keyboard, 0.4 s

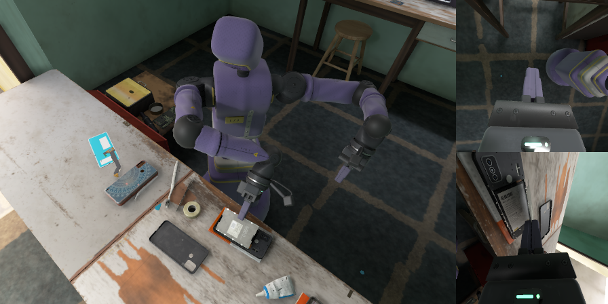R 43 686 319, -40 64 -65, -33 -77 -55, 0. L 333 665 427, -36 86 -35, -71 0 71, 0. Camera 759, 0 79 62, 100 0 0

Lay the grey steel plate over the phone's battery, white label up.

R> f8
